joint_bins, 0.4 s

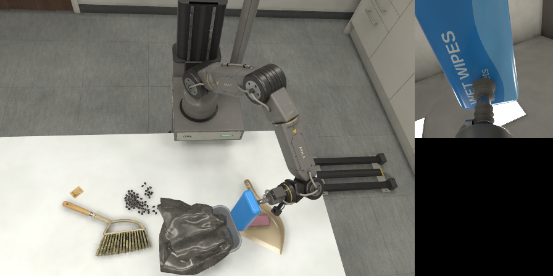R joints -36 43 -4 87 -81 104 -49, 570 108 366, 29 -95 9, 96 29 0, 0. Torso joints 493. Camera 887 -152 1266, -52 13 -85, 9 99 10

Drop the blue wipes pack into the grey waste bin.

131 128 126 131 126 123 131 0 128
